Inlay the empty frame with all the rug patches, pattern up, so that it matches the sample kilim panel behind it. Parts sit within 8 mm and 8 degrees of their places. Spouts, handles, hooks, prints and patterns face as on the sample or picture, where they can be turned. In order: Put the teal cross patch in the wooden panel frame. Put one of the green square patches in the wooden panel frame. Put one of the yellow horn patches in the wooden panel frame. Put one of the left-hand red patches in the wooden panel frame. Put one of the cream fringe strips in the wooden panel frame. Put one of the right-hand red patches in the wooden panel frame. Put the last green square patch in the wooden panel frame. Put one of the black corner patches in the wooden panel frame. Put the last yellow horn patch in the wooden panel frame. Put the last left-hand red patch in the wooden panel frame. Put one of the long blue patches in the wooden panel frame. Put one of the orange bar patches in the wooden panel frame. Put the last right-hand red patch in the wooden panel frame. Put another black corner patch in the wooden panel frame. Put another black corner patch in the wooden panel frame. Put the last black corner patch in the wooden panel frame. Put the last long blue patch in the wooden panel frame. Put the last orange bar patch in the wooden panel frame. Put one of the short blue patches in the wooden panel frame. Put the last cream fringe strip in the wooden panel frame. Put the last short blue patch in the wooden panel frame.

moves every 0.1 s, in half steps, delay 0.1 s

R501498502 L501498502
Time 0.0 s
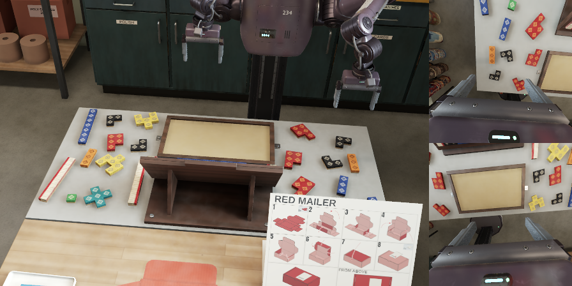C540 R498719622500600500400500508110e474650695 L625738584500600500400500508110e654662654

R501496502 L501496502
R501490504e502492495 L501492504e496494495
R500482504e502482495 L500482504e496484495
R499474503e502472493 L500472504e496474495
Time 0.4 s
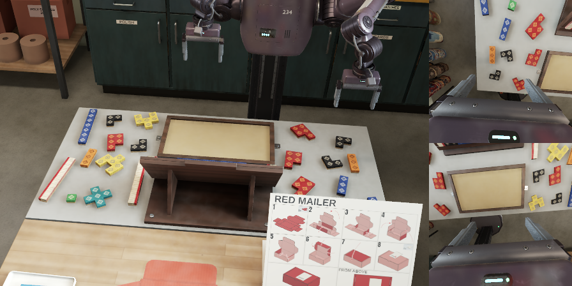C540 R498717622500600500400500508110e474648695 L625736584500600500400500508110e654660654

R501466502e502466493 L501464504e496468495
R501458502e504460494 L501458502e493462494
R501450504e507456495 L501452502e492460495
R501446504e509454495 L501448502e490458497
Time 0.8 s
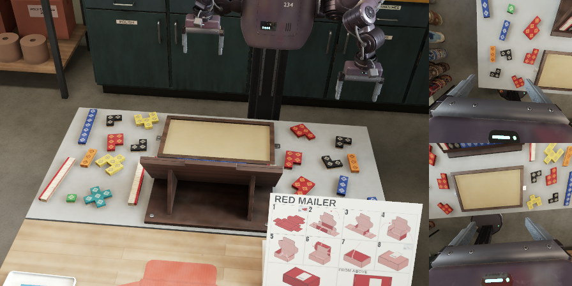C540 R498708622500600500400500508110e475639695 L626726584500600500400500508110e653652655

R501450502e507456495 L499450503e492458497
R501458502e504458494 L500456504e494460496
R501460502e502460493 L501460502e494462496
R499458503e502460493 L501460502e493462494
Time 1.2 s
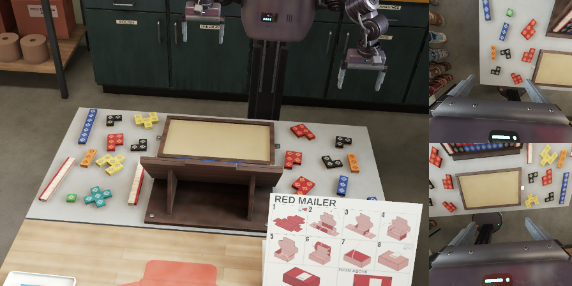C540 R498698622500600500400500508110e475630695 L625716584500600500400500508110e653642655

R501456502e504458494 L501458502e493462494
R501460504e502460495 L501460502e496462495
R501460504e502460493 L501458504e494462496
R501460502e502460493 L500458504e496462495
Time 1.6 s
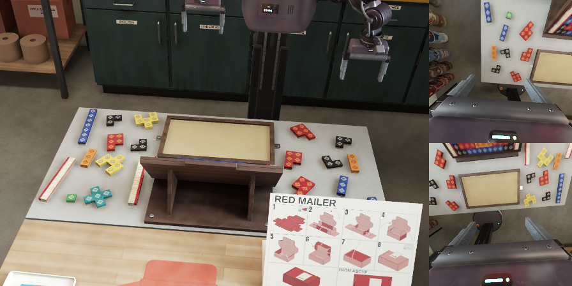C540 R498688622500600500400500508110e475621695 L626707584500600500400500508110e653633655

R501458502e503458492 L499458503e493462494
R499456503e504458494 L501458502e493460494
R499454503e504458494 L501456504e494460496
R501458504e504460494 L501458504e494462496
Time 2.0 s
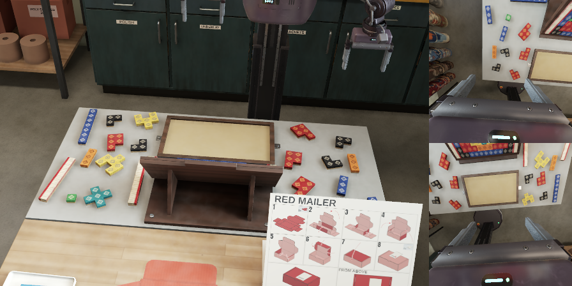C540 R497679622500600500400500508110e475611695 L625698584500600500400500508110e653623655

R501462504e502462493 L501462504e493464494
R501462504e502462493 L500460504e493464494
R501460502e503460492 L499458503e493462494
R501458502e504458494 L501458502e493462494
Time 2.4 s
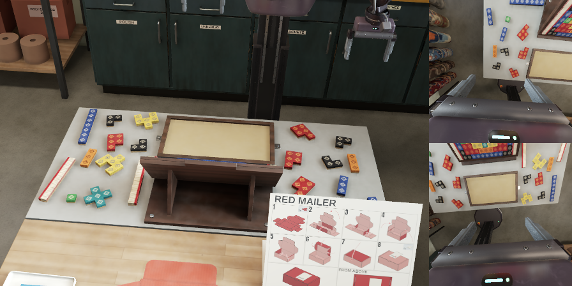C540 R498670622500600500400500508110e475602695 L625689584500600500400500508110e653614655

R501456504e504458494 L501458504e493462494
R501456504e504460494 L501458504e494462496
R501458504e503460492 L501458504e493462494
R499460503e503460492 L501460504e493462494
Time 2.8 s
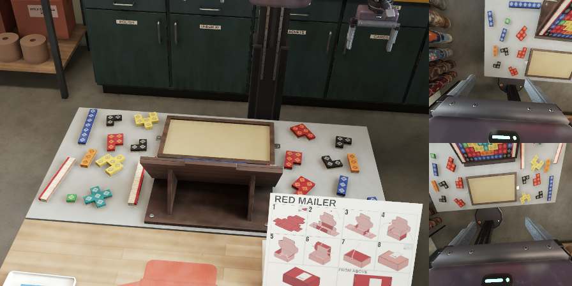C540 R498661622500600500400500508110e475593695 L626680584500600500400500508110e653605655

R499462503e503460492 L499460503e493462494
R501462502e502460493 L499460503e493462494
R501466504e499462492 L499466503e497464493
R501472504e497468493 L501474504e499470492
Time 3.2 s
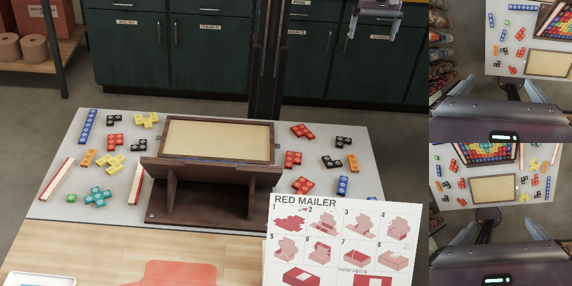C540 R498653622500600500400500508110e475584695 L625671583500600500400500508110e653596655

R501482504e501480491 L501482504e495482493
R500490504e503492492 Le494494496
R499496503
hold
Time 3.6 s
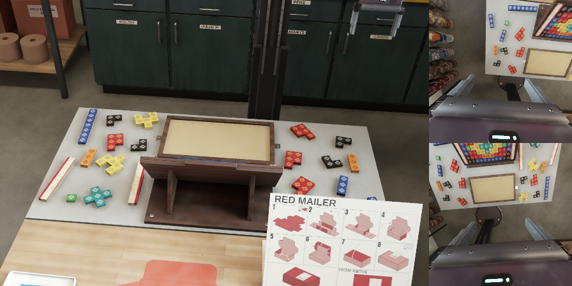C540 R498651622500600500400500508110e474582695 L625669583500600500400500508110e654594654

hold
hold
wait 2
R492496501497500499500
R478494498495500498500
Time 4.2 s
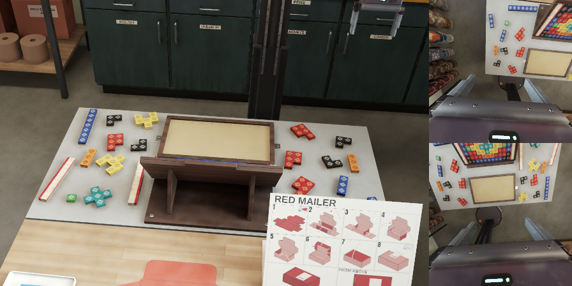C540 R497650622500600500400500508110e474582695 L625669584500600500400500508110e654594654

R464494497492500497500
R450494493490498495500
R437494492487498494500
R425496494484498493500e467520530
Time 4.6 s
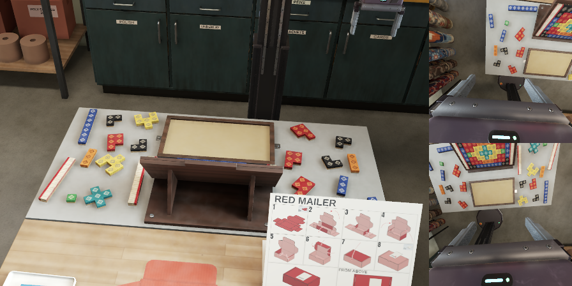C540 R488649620503600494400504507110e468585700 L626669583500600500400500508110e654594654

R415502496482496492500e462526536
R407510497480496493500
R403520499480496493500
R402532501480494493500
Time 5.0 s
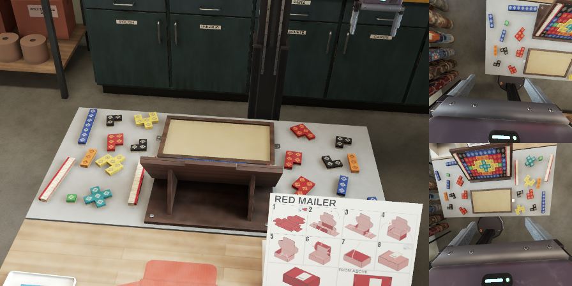C540 R468651619510597480401511503110e457594710 L625669584500600500400500508110e654594654

R403546505480492493500
R410562505478492493500e455570534
R422578502478490493500
R436594501481488495500
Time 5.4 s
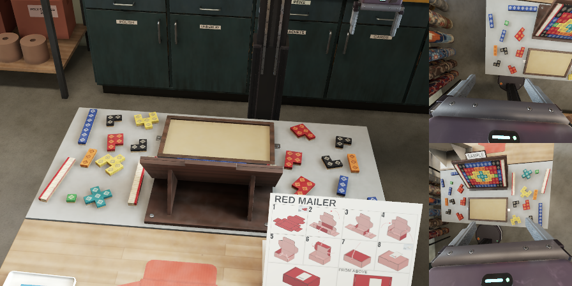C540 R447663619518592466402517494110e447610718 L625669583500600500400500508110e654594654

R454610496483486496500
R472622489484484498500e473598497
R494632485487484501500e480604486
R513642484494486500500e486604475
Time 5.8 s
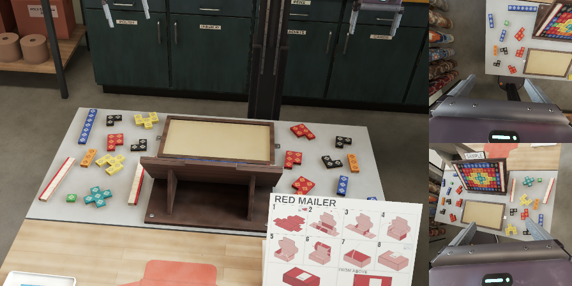C540 R437689617526586457404520480110e441632719 L625669584500600500400500508110e654594654

R528648485502488499500e495602464
R541650491509492501500
R553640493515494505500e510588447
R555632503522496507500e516576440
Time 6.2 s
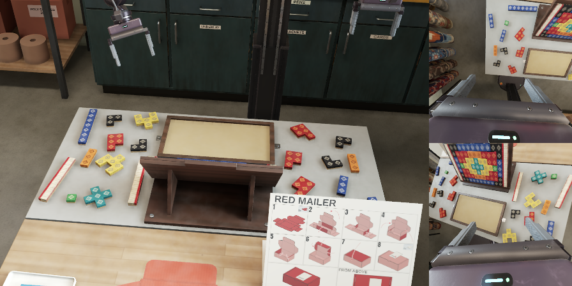C540 R444723613530588462406520473110e441652710 L625669583500600500400500508110e654594654

R555616503523494510500e521562436
R553600503522492513500e524552433
R549584505521492516500e525542432
R543570505520490518500e527532436
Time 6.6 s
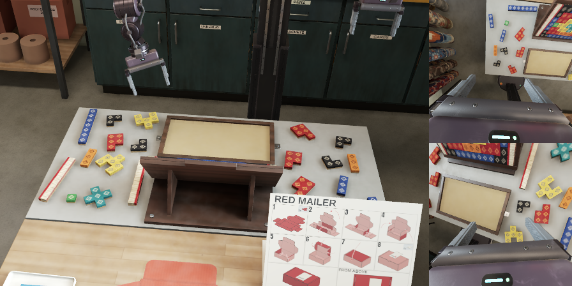C540 R455748613524595480406518471110e445663697 L625669583500600500400500508110e654594655

R537556501518488519500e529526437
R530542499513488518500e527518442
R523530498512488519500e527512447
R516522498509488518500e525510454
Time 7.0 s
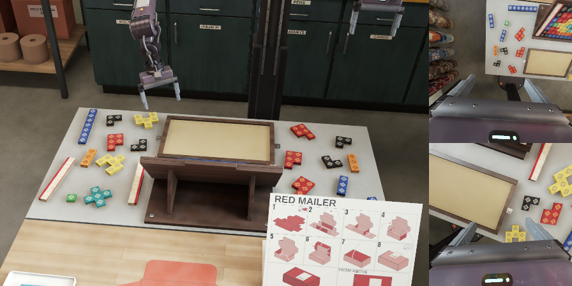C540 R462760612512599494407509464110e451667685 L625669583500600500400500508110e654594655

R514514497508490514500e523506459
R507508497504492511500e519504465
R506504498504494509500
hold
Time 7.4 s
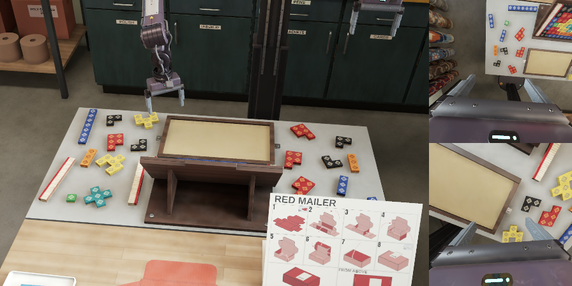C540 R464764611502600499409501458110e454667680 L625669583500600500400500508110e654594655

hold
hold
hold
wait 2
R503496503
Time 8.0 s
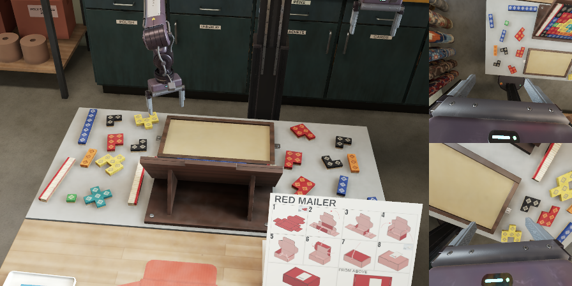C540 R465764611501600500410501457110e454667679 L625669583500600500400500508110e654594655

R506496504
hold
hold
hold
R501500502501500502491 L504506505500500500460
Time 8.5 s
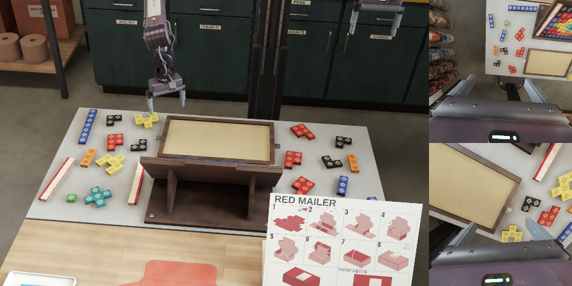C540 R465764611501600500410501457110e454667679 L625669584500600500400500508110e654594655

R501504502 L508518505500500500460
R501516502 L516550509500502500460
R503528503 L522580513
R503536503 L530604516498504501460
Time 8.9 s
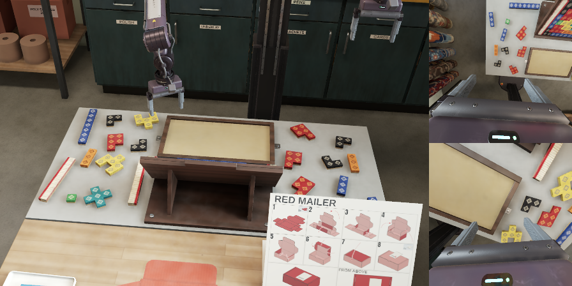C540 R465768611500600501410500457101e455669678 L628680585501600500400501509093e659598653

R503540501 L533614519499506503460
R503542503498500501500 L531618520501506502462e543568484
R501540502 L529614521500504500500e540578482
R499534503 L529612521500504500500e535580486
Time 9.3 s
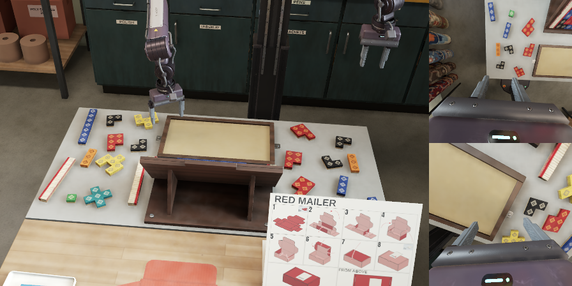C540 R465777611500600500410500457101e458673677 L634706589500600500401500513041e670613651

R499524503 L531608520498504501500e529576491
R501514504 L531604520498506501500e526578494
L529600521498506501500e520572497
R501500504 L531600520500504500500e511562496
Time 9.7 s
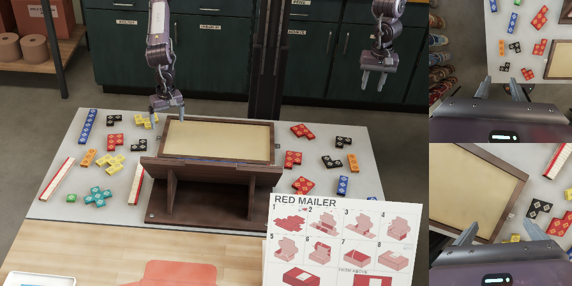C540 R465781611500600500410500457101e460675676 L641730593500600500401500517041e677629651

L531596518500504500500e507560497
R501498502 L531592520500506500500
L531588520
L529584519498504501500
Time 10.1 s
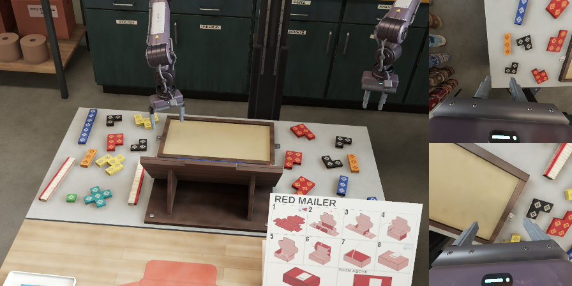C540 R465781611500600500410500457101e460675676 L648751596500600501402500520041e679641651

L529580519498506501500
L529576521e498550501
L529572521499504498500e493546498
L531568518499506498500
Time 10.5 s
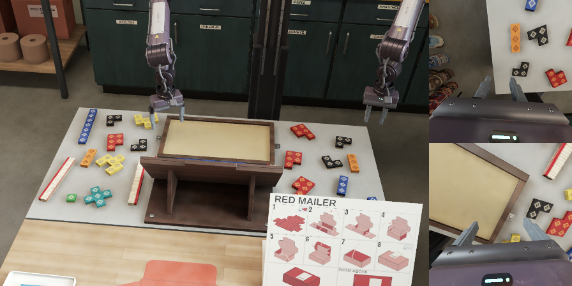C540 R465781611500600500410500457101e460675676 L655769600500600500403500523041e679650652

L528562517498506501500
L529558521498504501500
L531550520500504500500
L529542519500504500500
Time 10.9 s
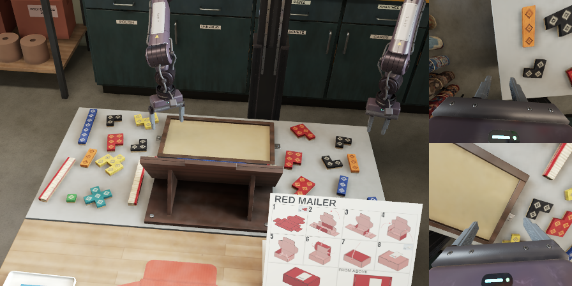C540 R465781611500600500410500457101e460675676 L661782604500600500404500527041e678657653

L528536517498504501500e498528507
L523524515498504501500e501522508
L518512513
L511504506500502500500
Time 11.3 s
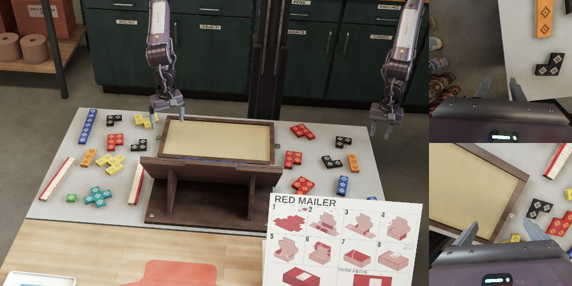C540 R465781611500600500410500457101e460675676 L666788607500600500405500530041e679661655

L505502507
hold
hold
hold
hold
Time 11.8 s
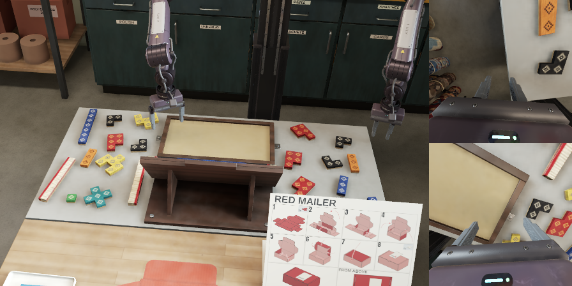C540 R465781611500600500410500457101e460675676 L667789607500600500405500530041e679661655

hold
R499500503 L500496504
hold
hold
L501498502
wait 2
B503498500
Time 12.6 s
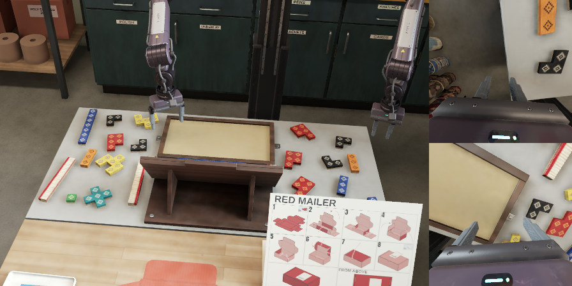C540 R465781611500600500410500457101e460675676 L667789608500600500405500530041e679661655

B508495500
B515492500
B521489500
B526486500
